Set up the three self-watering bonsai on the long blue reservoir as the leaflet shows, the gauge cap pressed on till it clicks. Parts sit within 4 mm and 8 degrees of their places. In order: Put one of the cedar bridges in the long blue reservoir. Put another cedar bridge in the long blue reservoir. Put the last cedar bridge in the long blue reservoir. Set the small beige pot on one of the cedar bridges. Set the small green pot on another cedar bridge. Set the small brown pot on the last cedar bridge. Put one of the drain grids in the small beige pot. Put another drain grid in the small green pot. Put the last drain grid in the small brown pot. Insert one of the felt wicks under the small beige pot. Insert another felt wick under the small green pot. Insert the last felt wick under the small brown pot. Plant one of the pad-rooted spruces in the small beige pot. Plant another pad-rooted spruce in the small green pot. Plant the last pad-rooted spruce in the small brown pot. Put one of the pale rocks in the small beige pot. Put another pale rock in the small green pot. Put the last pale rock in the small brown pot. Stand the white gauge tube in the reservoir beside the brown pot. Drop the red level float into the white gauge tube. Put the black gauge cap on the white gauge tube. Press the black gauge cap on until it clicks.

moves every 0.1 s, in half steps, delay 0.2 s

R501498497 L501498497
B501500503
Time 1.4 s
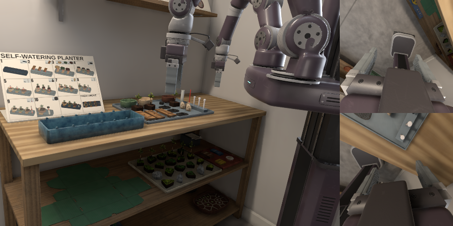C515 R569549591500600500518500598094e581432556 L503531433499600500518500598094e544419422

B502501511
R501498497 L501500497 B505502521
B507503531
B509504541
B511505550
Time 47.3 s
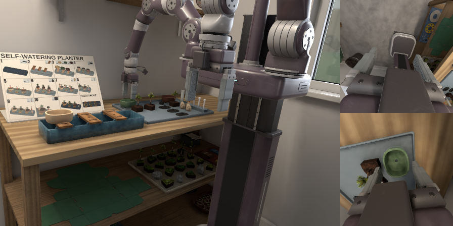C515 R449577589500600500435500576078e476460563 L522531394499600500436500576094e556419419

R501526499
R503516500
hold
hold
R501498499500500500495
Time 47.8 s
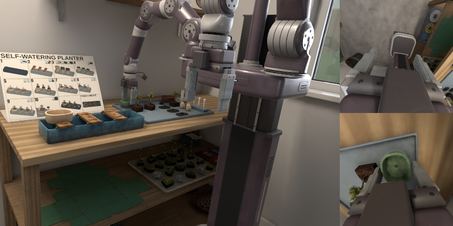C515 R449585589500600500435500576078e474466564 L522531394499600500436500576094e556419419

hold
hold
R501498499500500500495
hold
R503498500500500500495
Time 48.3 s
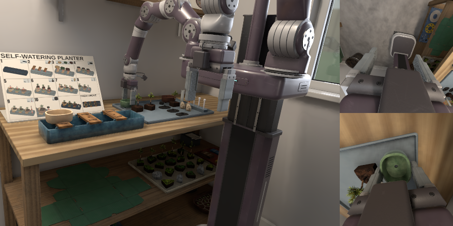C515 R449585589500600500435500576073e474467564 L522531394499600500436500576094e556419419

hold
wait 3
R501472499
R503444497
R501424496
R500412492
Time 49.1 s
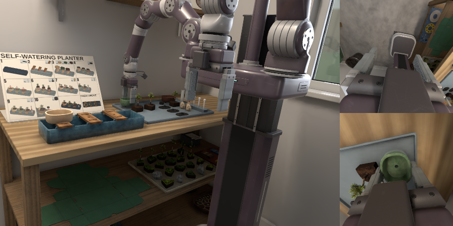C515 R449581589500600500436500576070e475465564 L522531394499600500436500576094e556419419

R497408475
R493414453
R485436425
R479460402
R477484388
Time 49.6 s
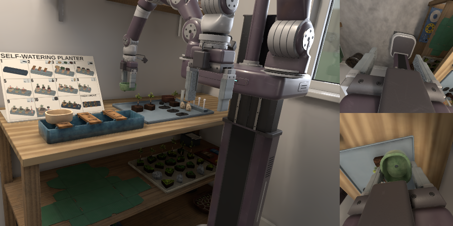C515 R448559581499600501436499576070e479446555 L522531394499600500436500576094e556419419

R475502381
R475512378
R475512378
R475512375
R475512375
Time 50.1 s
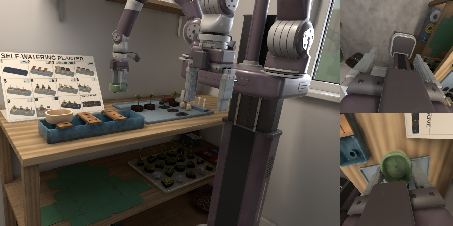C515 R439558547500600501436500576070e472440534 L522531394499600500436500576094e556419419

R477512377
R477512377
R475512378
R475512378
R475510378
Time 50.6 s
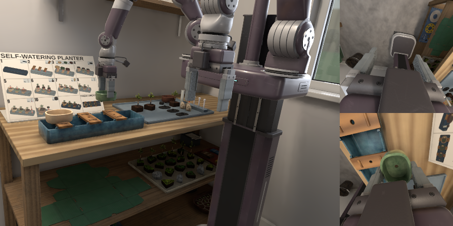C515 R432562513500600501436500576070e466443513 L522531394499600500436500576094e556419419

R478510381
R481508404
R488506431
R495502463
R500500489
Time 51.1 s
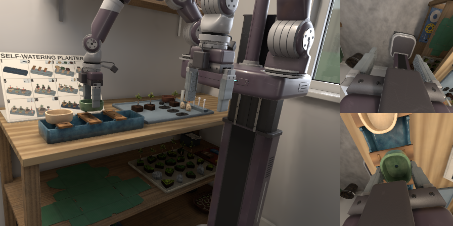C515 R426565487500600500436500576070e464449498 L522531394499600500436500576094e556419419

R501498499500500500500
hold
hold
R500508500499500501500
R500518500
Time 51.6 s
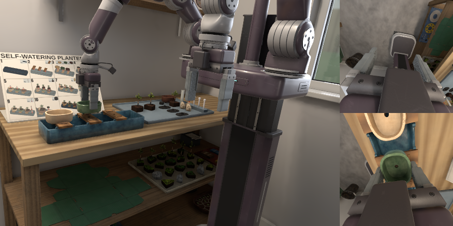C515 R425566484500600500436500576070e463450495 L522531394499600500436500576094e556419419

R501520501
R503520500
R503514500
R503510500
hold
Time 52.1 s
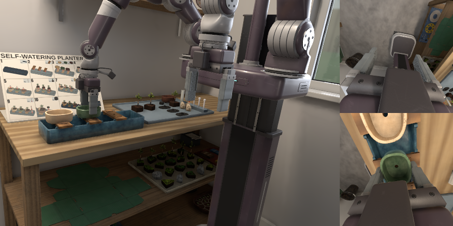C515 R425571484500600499436500576070e462454494 L522531394499600500436500576094e556419419

hold
R501498501499500501510
R501498501499500501508
hold
hold
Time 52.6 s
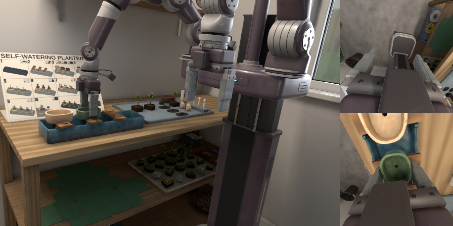C515 R425572484499600499436500576077e461455495 L522531394499600500436500576094e556419419

R501494499
R503472500
R504448501
R511436514
R520436534500500497500
R535460561497502494500
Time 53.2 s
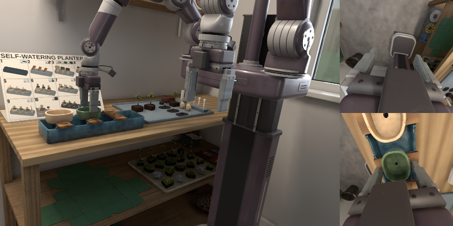C515 R425566484499600499436500576078e463450495 L522531394499600500436500576094e556419419

R546486586496502493500
R553498602496502493500
R557502606496502493500
R560502609497502492500
R562502611497504492500
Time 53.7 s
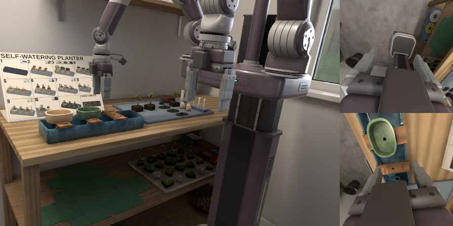C515 R435557502503600496436505577078e469440508 L522531394499600500436500576094e556419419

R562502611496504493500
R560502609497502494500
R560502609500502494500
R559502611500502494500
R559502611500502494500
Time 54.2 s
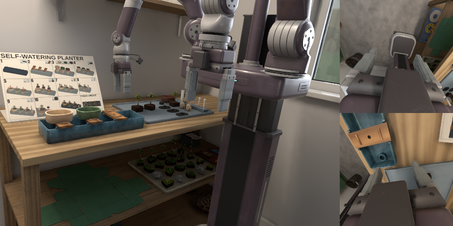C515 R451558532509599490439513578078e474438529 L522531394499600500436500576094e556419419

R559502611
R559502611503502497500
R557502609503504500500
R557504609
R557502612506502500500
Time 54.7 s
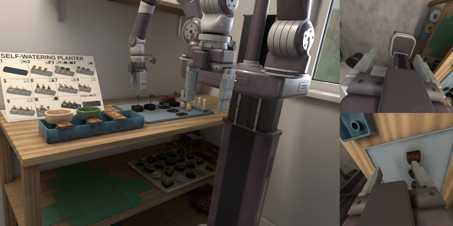C515 R466559563511599489441516579078e483439549 L522531394499600500436500576094e556419419

R556502613507502501500
R556502613506502503500
R555502612507504504500
R556502611508504506500
R556502613508502506500
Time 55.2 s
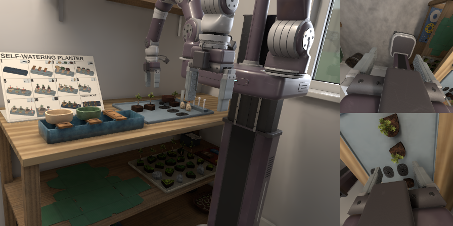C515 R483560596508599491443512581078e498445569 L522531394499600500436500576094e556419419

R556504613507502504500
R553510611507502504500
R550518605508502506500
R546536592507502504500
R538554575506502503500
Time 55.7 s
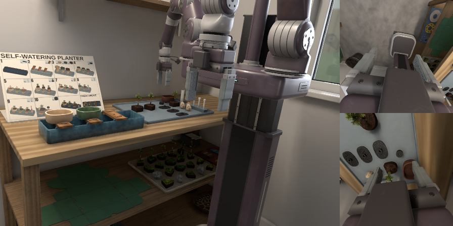C515 R497561624503600496444505583078e508453580 L522531394499600500436500576094e556419419

R524562547506502503500
R510556521
R504532507
R503510500
hold
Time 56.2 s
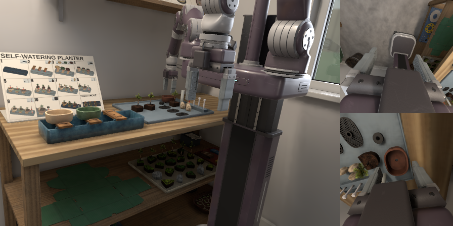C515 R505575641500600499445501584078e514472589 L522531395499600500436500576094e556419419

hold
hold
hold
R497498497
R497498497
hold
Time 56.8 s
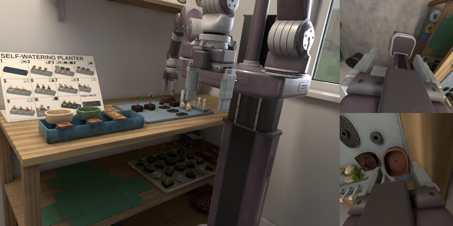C515 R505576641500600500446500584078e514473589 L522531394499600500436500576094e556419419

hold
R503510497
R506522497500498500500
R504530499
R501534499
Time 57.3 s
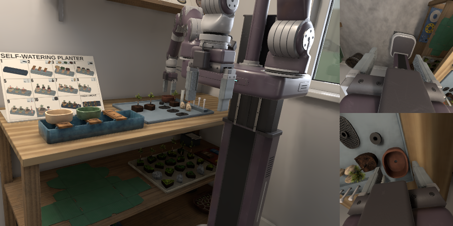C515 R505577641500600500446500584078e513474589 L522531394499600500436500576094e556419419

R501526499
R501514499
hold
R500500497
R500498497501500501495
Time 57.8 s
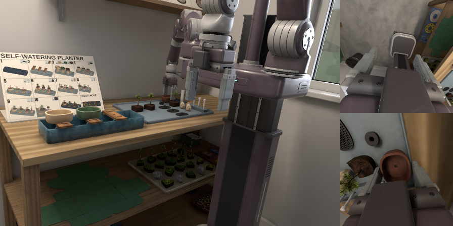C515 R506585641500600499445500583078e514480590 L522531394499600500436500576094e556419419

hold
R501498499500500500495
hold
R500498497501500499495
hold
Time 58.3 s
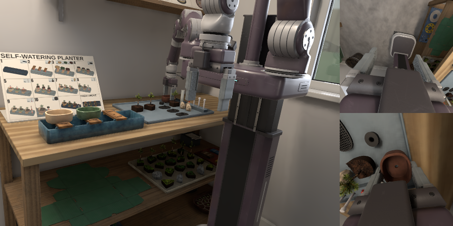C515 R506585641499600500445500583070e514480590 L522531394499600500436500576094e556419419

R500498497500500500500
hold
hold
R501474499
R501446499
R499424496
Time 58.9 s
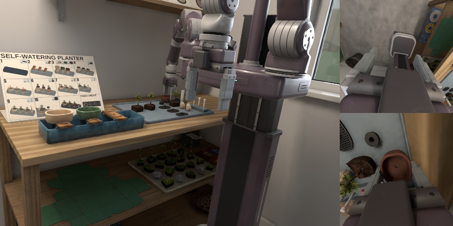C515 R506585640500600500445500583070e514480590 L522531394499600500436500576094e556419419

R496414490
R486408480
R475412466
R458430446497498500500
R442450428497496500500
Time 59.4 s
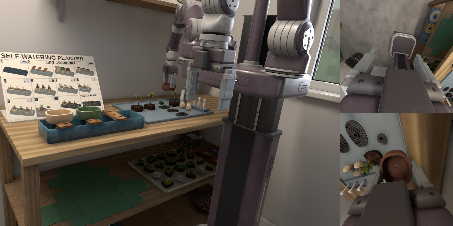C515 R504563638500600501445499583070e513463586 L522531394499600500436500576094e556419419

R433472415500496500500
R427490406
R426500402499498501500
R426504402497496500500
R424504403497496500500
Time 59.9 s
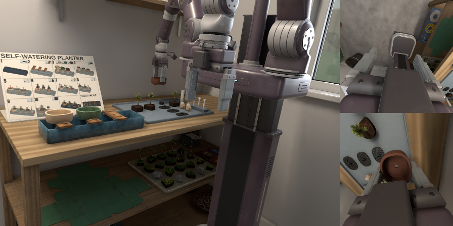C515 R486555617500600501443499582070e504446574 L522531394499600500436500576094e556419419

R423504402
R424504403499498501500
R426506402499496501500
R424504403499496501500
R426504405499496501500
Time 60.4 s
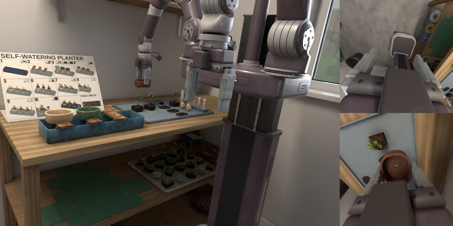C515 R464556591500600501441500581070e490441561 L522531394499600500436500576094e556419419

R426504405
R424504403499498501500
R424504403499496501500
R424506403
R424506403499498501500
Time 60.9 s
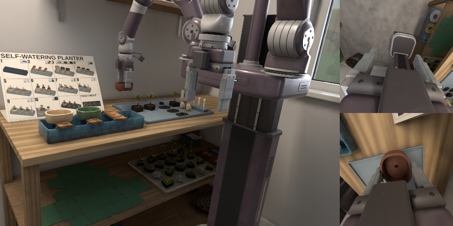C515 R443558565501600501438500579070e477442546 L522531394499600500436500576094e556419419

R426504405499496501500
R428504411
R437510419499498501500
R455522440
R473530465
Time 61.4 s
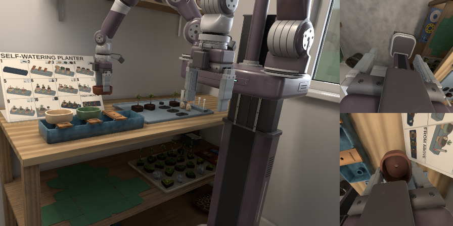C515 R422560540501600501436500577070e465447530 L522531394499600500436500576094e556419419

R489520483
R497506494500498503500
hold
hold
hold
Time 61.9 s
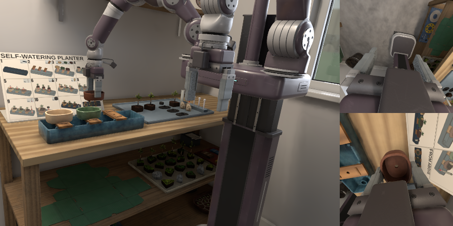C515 R417566533500600500435500576070e460453525 L522531394499600500436500576094e556419419

hold
R504496501
hold
hold
hold
hold
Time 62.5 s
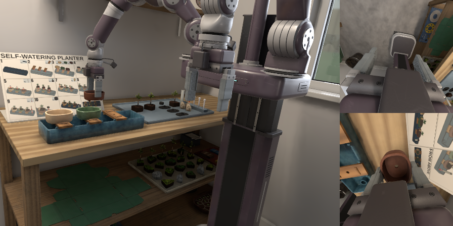C515 R417566533500600500435500576070e460453525 L522531394499600500436500576094e556419419

B500504500
B499514500
B498529500
B498543501
B497552501
B497556501
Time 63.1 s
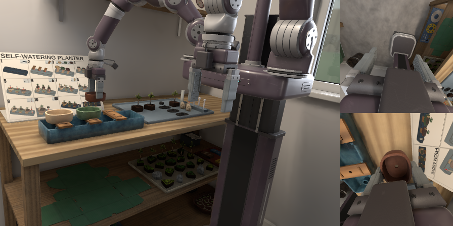C515 R422566528500600500435500576070e468452516 L527531389500600499436501576094e564419410

B497555500
B497549500
B498539501
B499526501
B499512500
